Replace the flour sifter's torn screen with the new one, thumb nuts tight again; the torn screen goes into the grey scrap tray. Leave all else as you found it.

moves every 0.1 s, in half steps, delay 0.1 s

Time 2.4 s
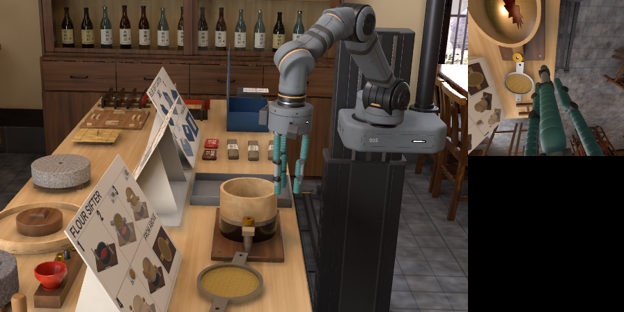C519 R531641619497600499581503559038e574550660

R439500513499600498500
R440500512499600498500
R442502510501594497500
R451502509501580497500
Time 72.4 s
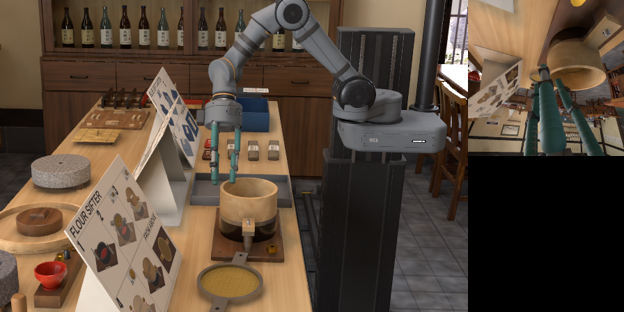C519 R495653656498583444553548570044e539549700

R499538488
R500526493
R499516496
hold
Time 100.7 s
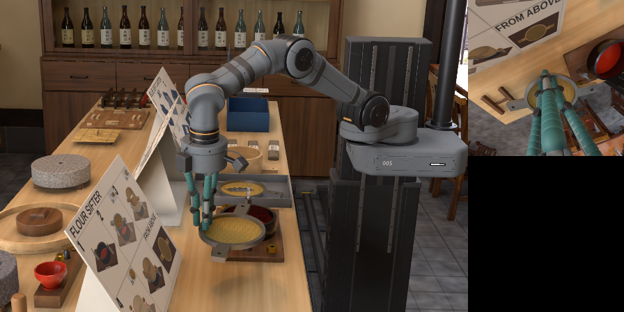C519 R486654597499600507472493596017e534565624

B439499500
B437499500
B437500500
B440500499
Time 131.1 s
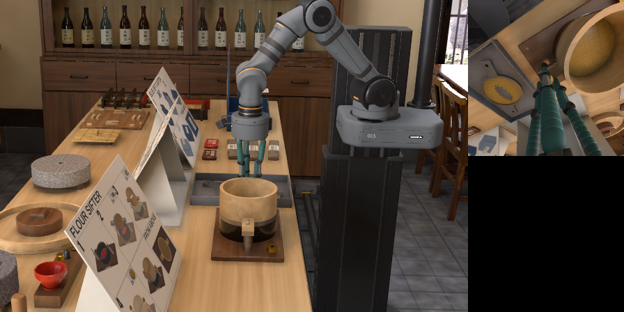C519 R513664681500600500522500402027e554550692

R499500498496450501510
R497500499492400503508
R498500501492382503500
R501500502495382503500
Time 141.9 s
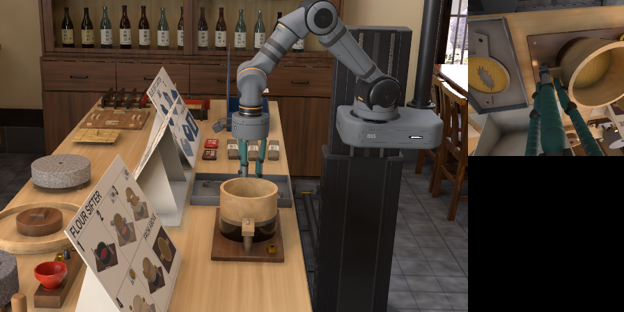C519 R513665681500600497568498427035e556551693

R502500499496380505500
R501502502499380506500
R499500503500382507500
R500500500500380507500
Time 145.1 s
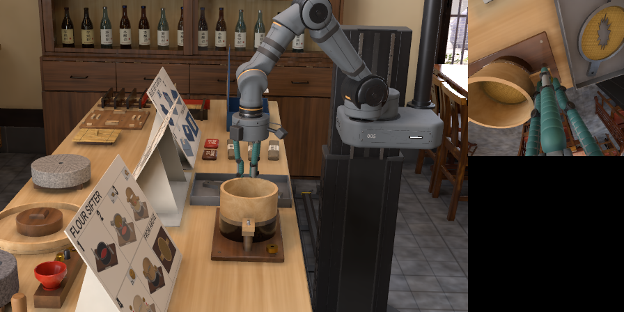C519 R514665681500600500475500597027e552548693

R498500501500618500500
R498500501500618500500
R498500501500618500500
R498500501500618500500
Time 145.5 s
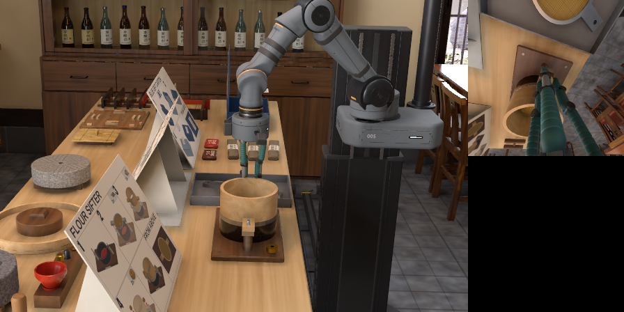C519 R514665680500600500560500580027e553549692

R498500501500620500500
R498500501500618500500
R498500501500620500500
R498500501500618500500
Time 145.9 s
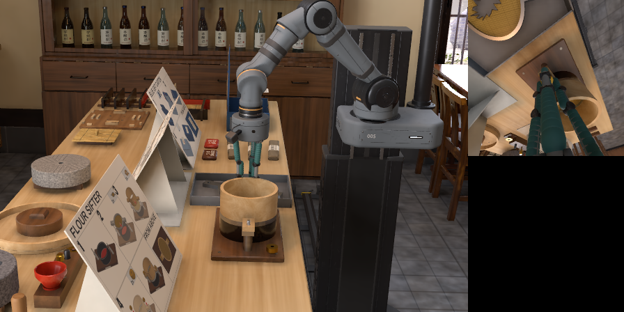C519 R514665680500600500600500503027e555551692

R500500500500618500500
R500500500500618500500
R500500500500620500500
R500500500500612500500
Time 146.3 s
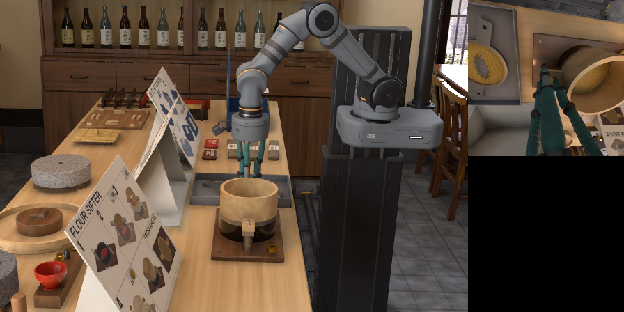C519 R513665681500600500565500424027e557552692

R500500500500570500500
hold
hold
R500500500500500500500
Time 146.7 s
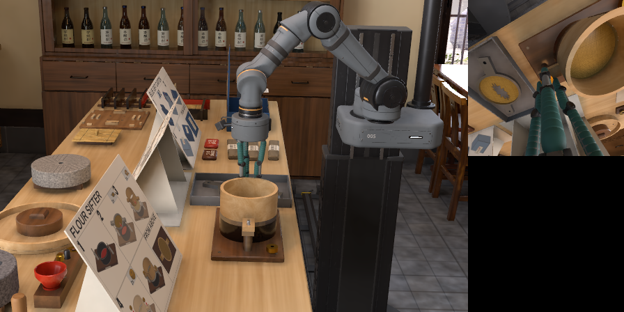C519 R513665681500600500528500404027e557553691

hold
R500500500500492500510
R500500500496450501508
R501500502493406500500
R501500502492386503500
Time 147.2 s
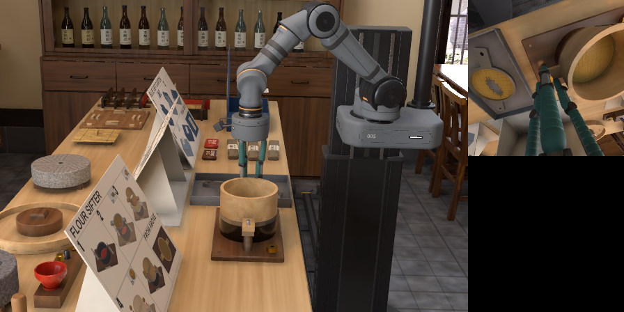C519 R513665681500600498551499414037e557553692

R498500501493382504500
R500500500497382507500
R503500501499382506500
R500500500499380506500
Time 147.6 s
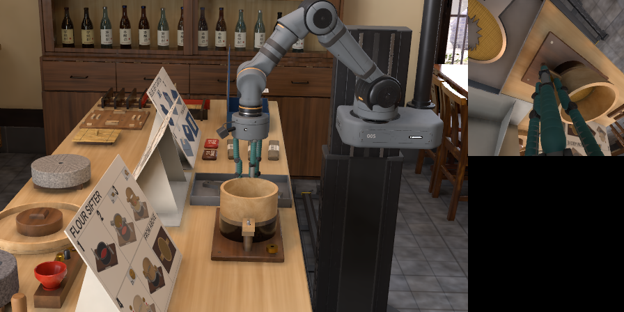C519 R514665681499600495599500484035e556551694

R500500500499380506500
R500500500500382507500
R500500500500382507500
R500500500499382506500
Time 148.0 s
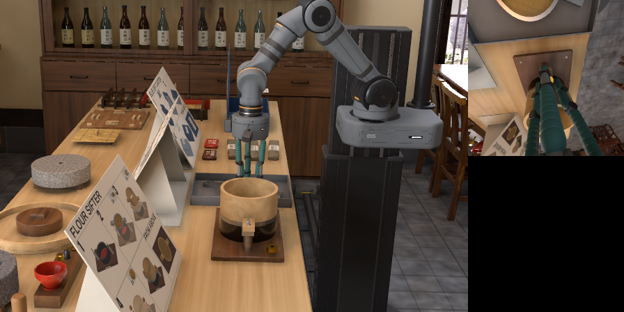C519 R514665681499600495574504568035e555550694

R500500500501384504500
R498500501501384504500
R500500500499384506500
R500500500499384506500
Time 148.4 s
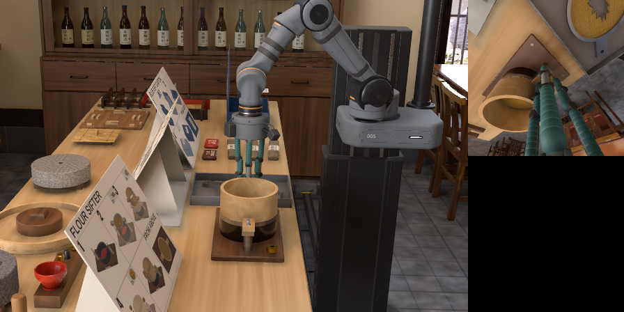C519 R513665681500600495495505600035e553549694

R500500500499382506500
R500500500499384506500
R500500500500384507500
R500500500500382507500
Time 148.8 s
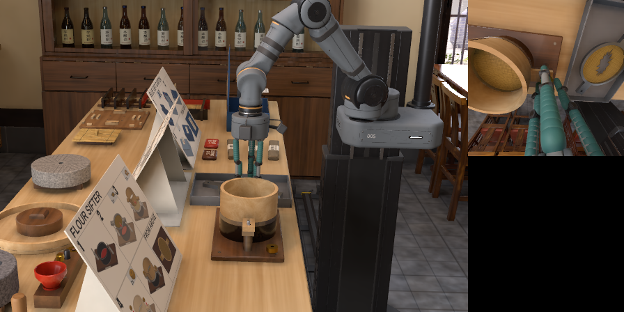C519 R513665681499600495419503559035e552548695

R501500502501382504500
R498500501501384504500
R500500500499382506500
R500500500499382506500
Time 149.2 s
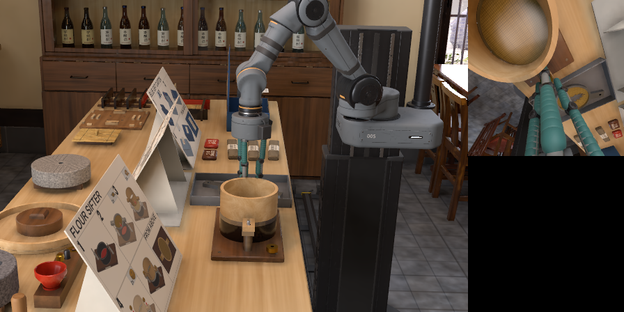C519 R513665681500600495403498475035e550546696

R501500502500382507500
R500500500500382507500
R500500500501388504500
R500500500502416503500
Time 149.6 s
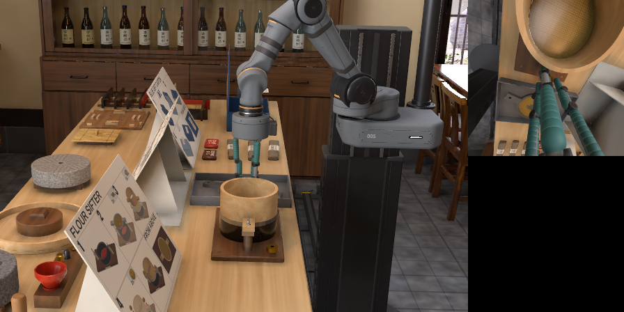C519 R514665681499600495458495409035e548545697

R500500500501444502500
R502500499501460502500
R500500500503462501500
R500500500503462501500e492498503
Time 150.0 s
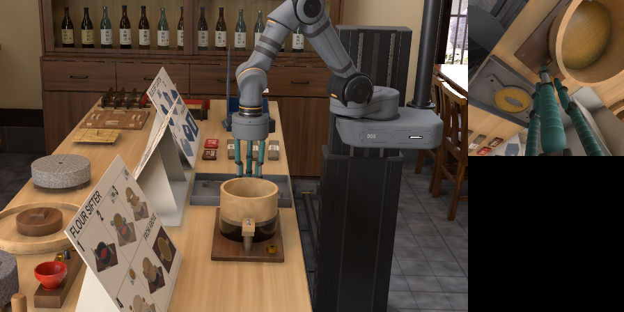C519 R514665681500600497500497400035e547545698

R499500498503464501500
R500500500501478502500
R501500502
R502500499500500500500
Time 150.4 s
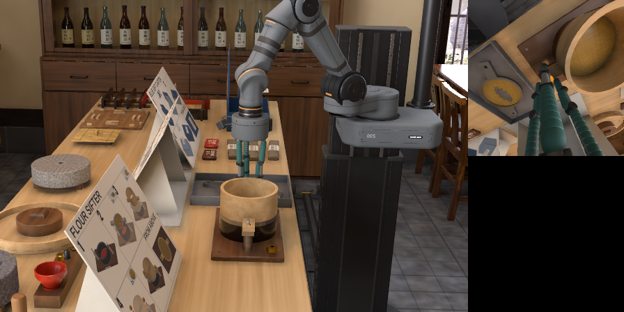C519 R513665681500600498521498402035e546545698

R500500500
hold
R500500500500508500483
R500500500502544499500
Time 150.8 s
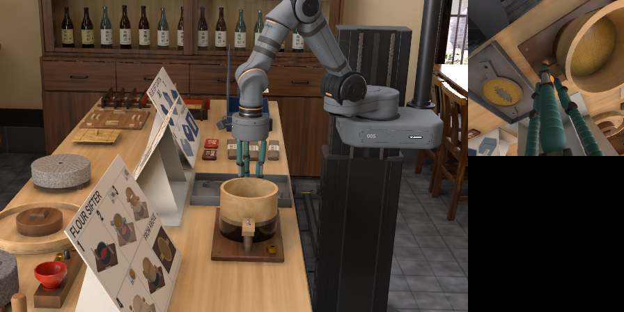C519 R513665681500600499521499402035e546545699

R499500498504582499500
R500500500502602499500
R500500500500604500500
R500500500500606500500
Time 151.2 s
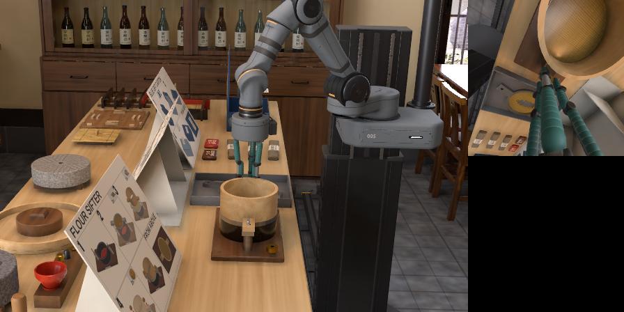C519 R514665681500600500461500408028e546545697

R500500500500606500500
R500500500500604500500
R498500501500602500500
R498500501500604500500
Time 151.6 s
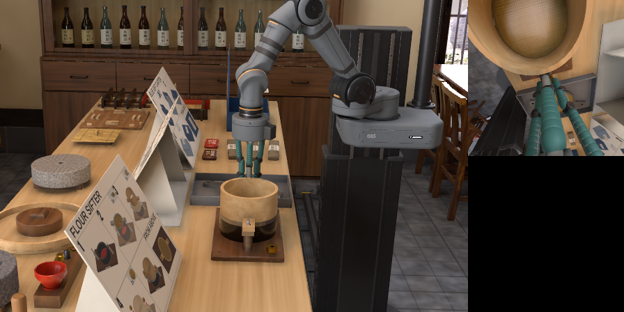C519 R514665681500600500407500463027e548546696

R498500501500604500500
R498500501500604500500
R498500501500604500500
R498500501500604500500
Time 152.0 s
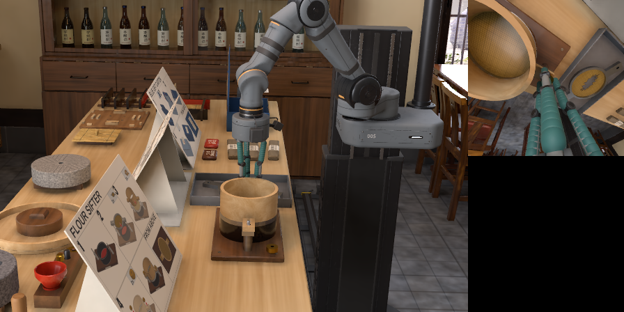C519 R514665680499600500408500539027e550547694

R498500501500606500500
R498500501500606500500
R498500501500604500500
R499500503500604500500
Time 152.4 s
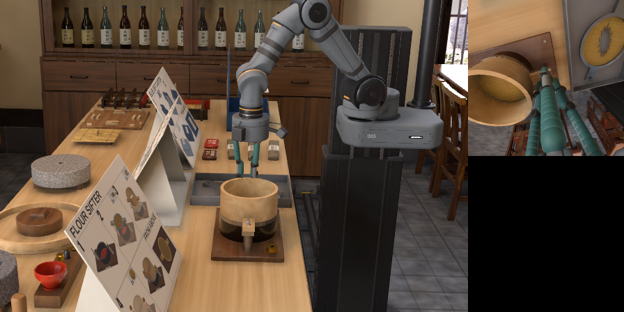C519 R514665680499600500463500593027e551548693

R499500503500604500500
R499500503500604500500
R499500503500606500500
R501500502500604500500
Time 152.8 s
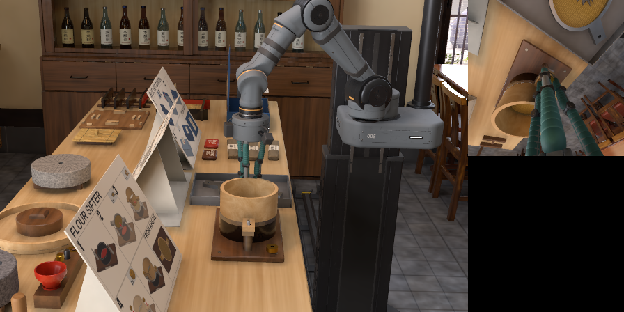C519 R513665680499600500540500592027e553549693

R501500502500604500500
R501500502500604500500
R501500502500604500500
R501500502500604500500
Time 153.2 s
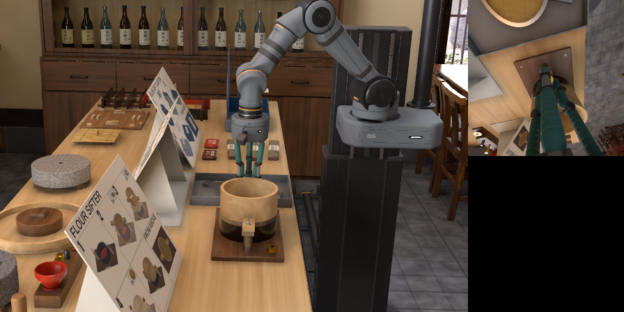C519 R513665681500600500593500537027e554550692

R500500500500600500500
R500500500500576500500
R500500500500474500500
hold
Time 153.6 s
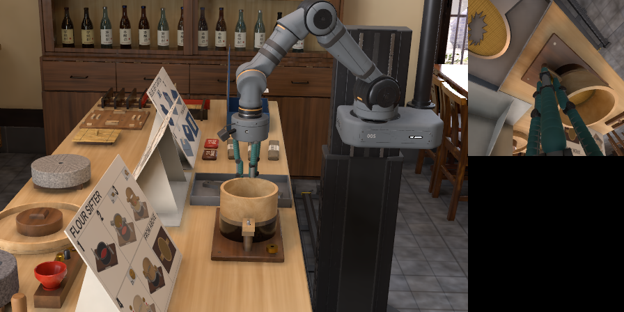C519 R513665681500600500598500482027e555551692

hold
hold
hold
R498500501500496500510
R498500501500498500507
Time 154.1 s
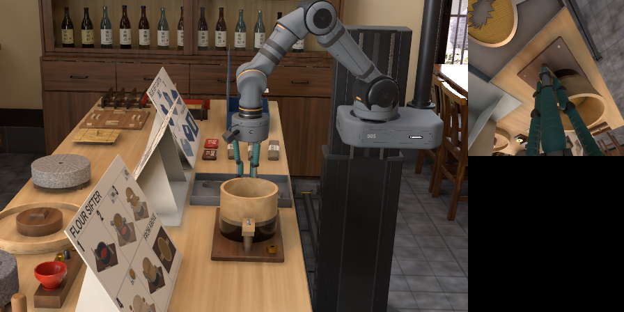C519 R514665680500600500600500502027e555551692

hold
hold
R502498499
R502492499
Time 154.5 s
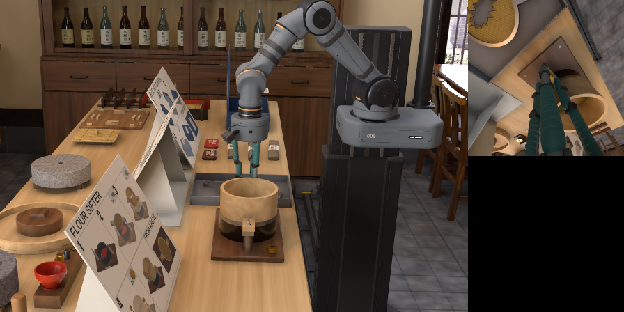C519 R513665681500600500600500503034e555551692

R500480500
R499460503
R499444503500496500500
R500434500500488500500
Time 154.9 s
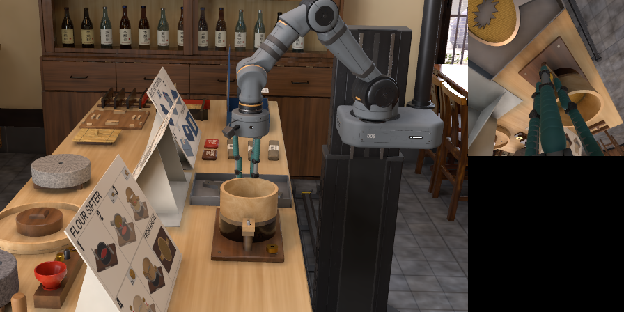C519 R513661681500600500600500503034e557549693

R503436493500472500506
R504450485500450500500
R508470476502430499500
R509488467502414499500
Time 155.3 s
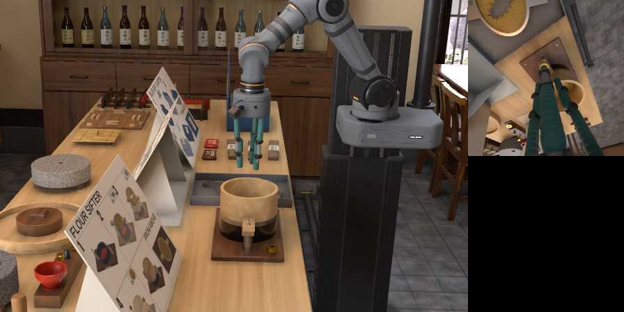C519 R514647679499600500597501524040e563543694

R510498462501404497500
R510500462499400498500
R510502462499398498500
R512502461500398500500
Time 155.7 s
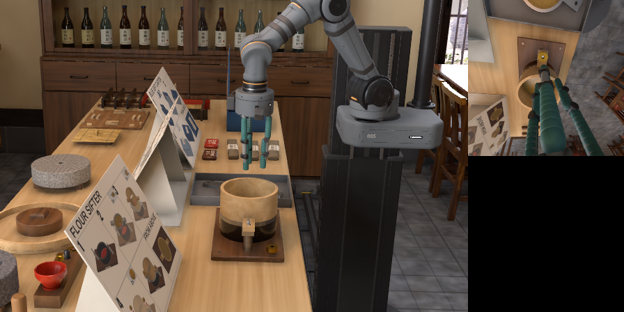C519 R516646672500600501558500581040e563543691

R511502459500398500500
R510500462499400498500
R510500462499398498500
R510502462497400499500
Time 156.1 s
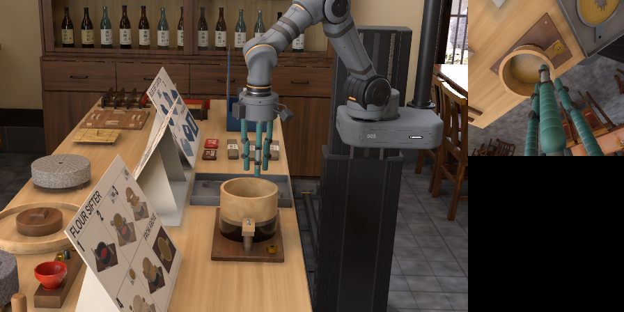C519 R518646663500600501485499599040e562543688

R510502462497398499500
R510500462500398500500
R510500462500398500500
R511502459499398498500
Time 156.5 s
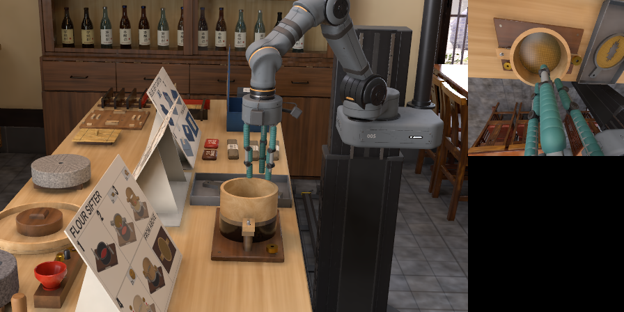C519 R520646655500600501421499561040e562544685

R510502462499398498500
R510502462500398500500
R509500460498398501500
R512500461499398498500
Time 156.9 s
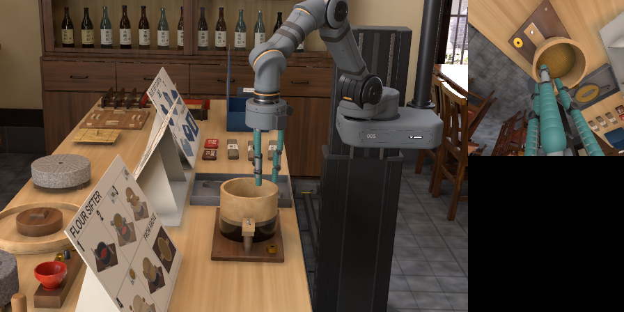C519 R522646646500600501401500489040e560546681

R512500461499398498500
R510502462499400498500
R510502462499398498500
R509500460498398501500
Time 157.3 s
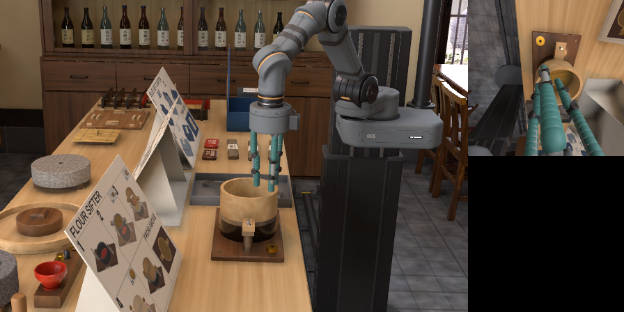C519 R524647637500600501436501423040e559548677

R510500462498398501500
R512500461499398498500
R510504464499410498500
R505508475498436501500
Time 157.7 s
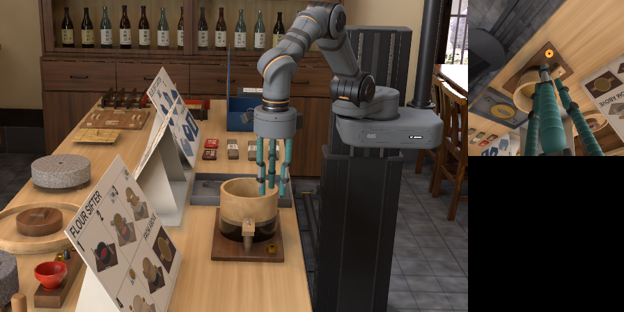C519 R526647629500600501508501400040e558552673

R504510485498460501500
R504512488499468498500
R501512487499470498500e486516500
R500520490500474500500e478520507
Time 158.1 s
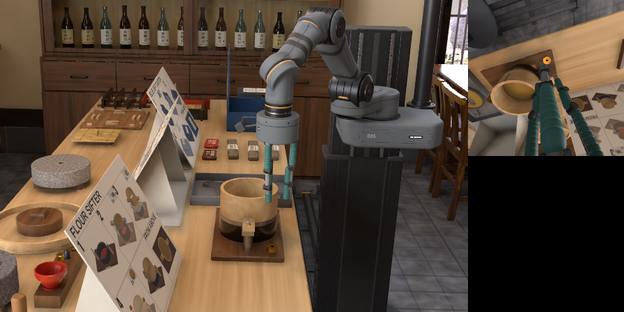C519 R527649624500600500545501411040e558554670

R501528494500482500500e478524507
R502532496497488499500e480526509
R501534494497490499500e475544517
R502544499500492500500e480554516
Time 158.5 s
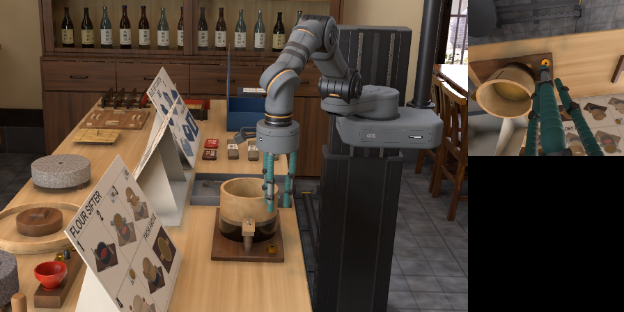C519 R527654623500600501559501419040e553560671

R501558502e488546503
R502558499e492532496
R501542497e495518496
R500524500e497510499
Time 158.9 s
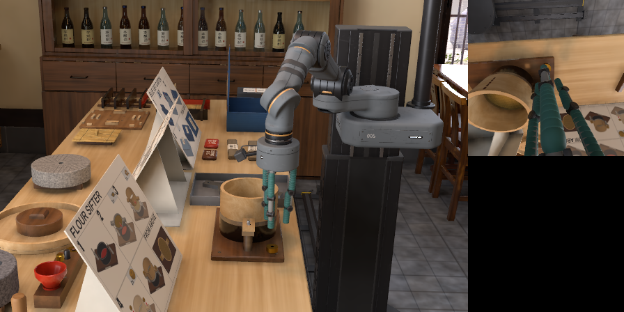C519 R528665622499600501561501421040e550570671

hold
hold
hold
hold
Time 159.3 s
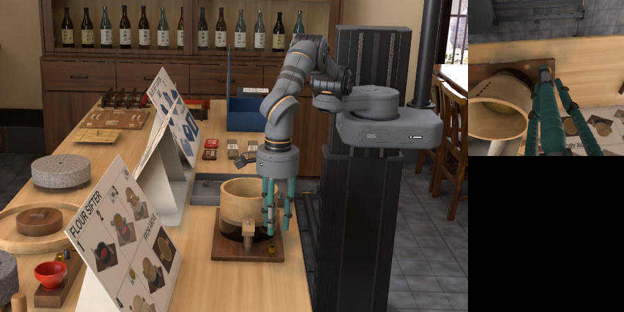C519 R528668622500600500561501421040e550571671

R497508499
R496518498
R498532497
R498542497
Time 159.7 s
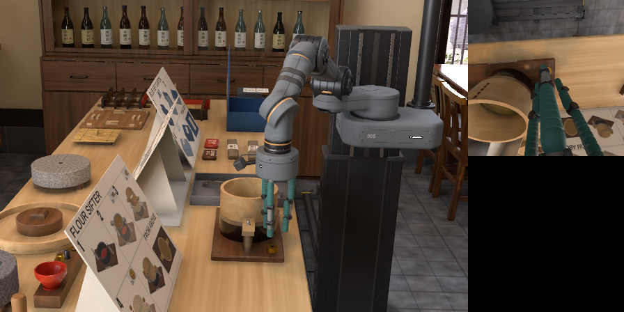C519 R527670622500600501561501421040e549572670

R498546497
R498544497497500499500
R499534498
R498520501
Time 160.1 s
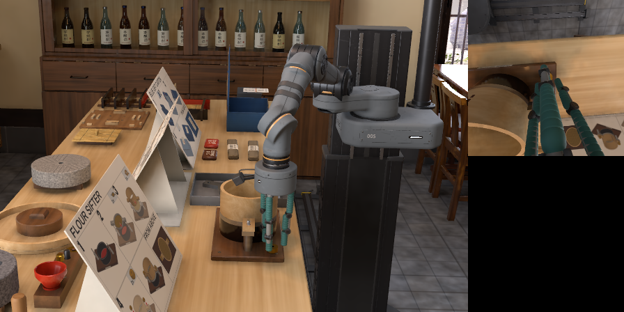C519 R527680621500600500561500421040e548578668

hold
R500502500
R500500500
R500500500500500500482
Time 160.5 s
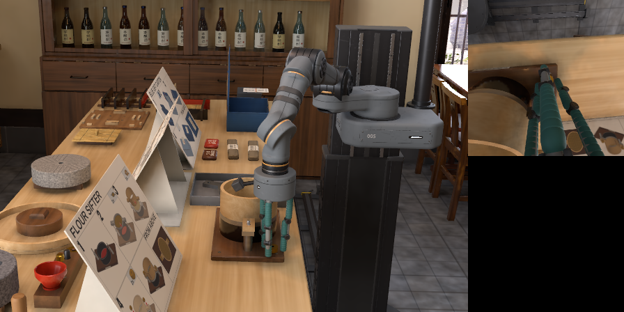C519 R527682621500600500561500421040e548579668

hold
hold
hold
hold
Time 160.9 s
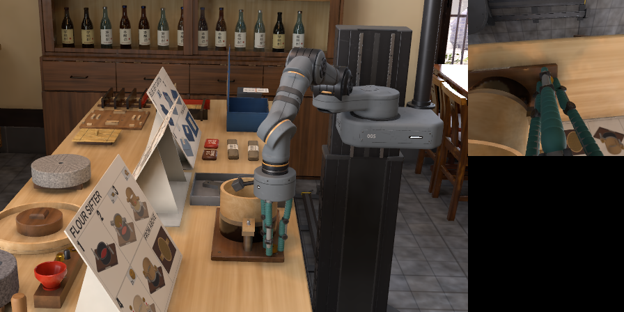C519 R527682621500600500561500421028e548579668

hold
R500500500500500500492
hold
hold
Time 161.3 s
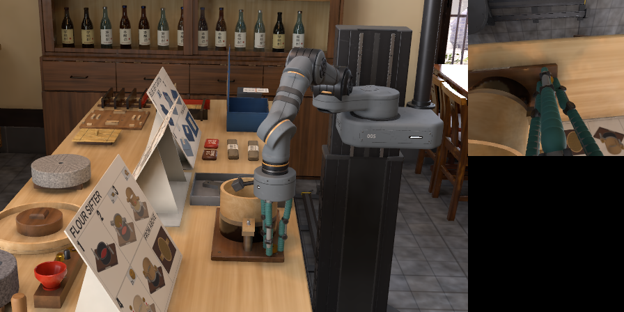C519 R527682621500600500561500421027e548579668

hold
R500490500
R500476500
R500452500
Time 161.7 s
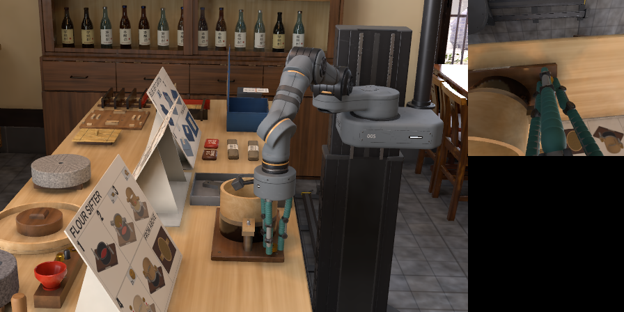C519 R527681621500600500561500421027e548579668

R500434500
R496420501500502500500
R489416502503506501500
R475426505502514499500
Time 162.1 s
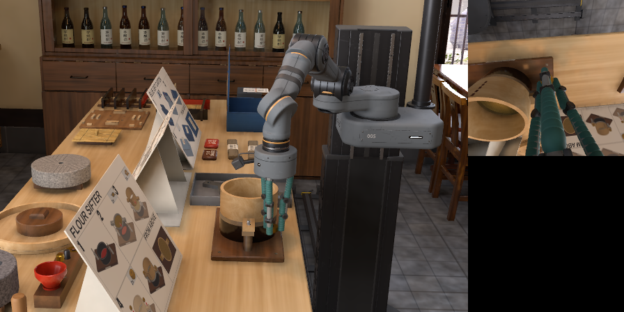C519 R526666621500600499560500420027e549571671

R460442505502522499500
R448462509502530499500e476506507
R445478508501532502500
R454490507501524502500
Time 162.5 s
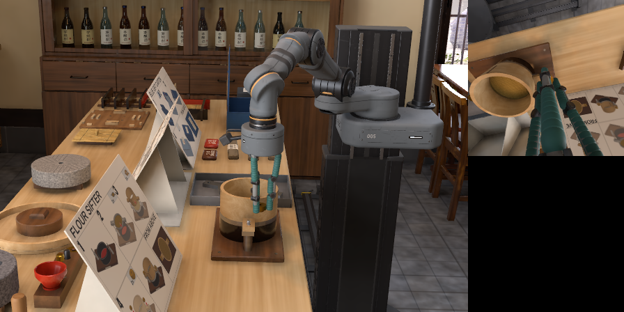C519 R517655623500600500545500411027e546568673

R472494502500516500500
R487496502
hold
hold
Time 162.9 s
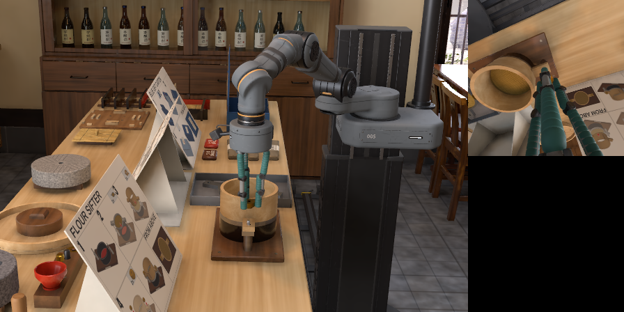C519 R512653624500600500536500407027e543570673

hold
R501506497
R500510500
R500518500
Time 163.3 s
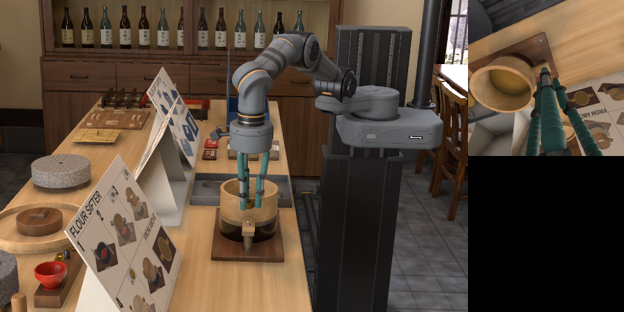C519 R512654624500600500536500407027e543570673

R501524502
R501528502498502501500
R501526502
R500518500
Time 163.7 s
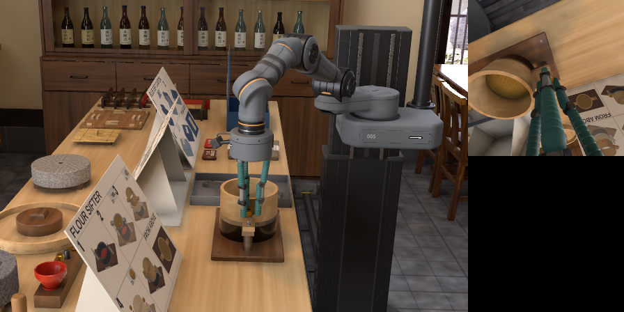C519 R512660624500600500535500406027e543571673

R500512500
R500510500
R500508500500502500500
R500506500500516500500
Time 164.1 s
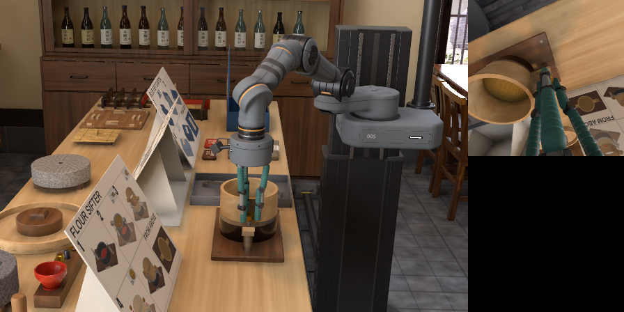C519 R512662624499600500535500406027e542572673

R500506500500536500500
R500506500500568500500
R500504500500600500500
R498500501500614500500e497506502
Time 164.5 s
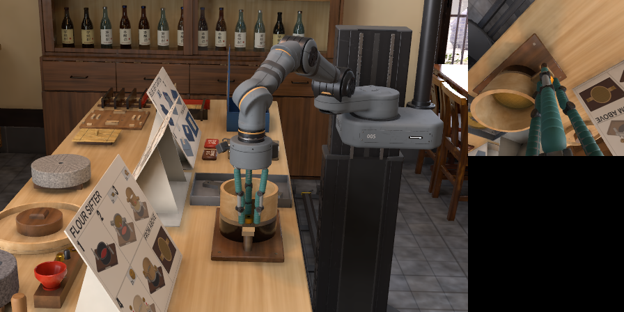C519 R512664624499600500497500400027e542573672

R498500501500616500500
R498500501500616500500
R498500501500618500500
R499500503500616500500
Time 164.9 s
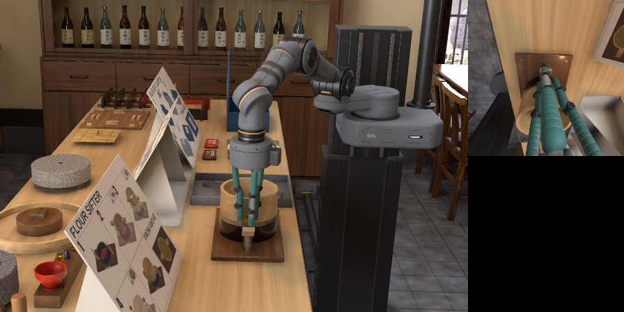C519 R512664624499600500421499439027e542573672

R501500502500616500500
R501500502500616500500
R501500502500618500500e498506501
R501500502500620500500
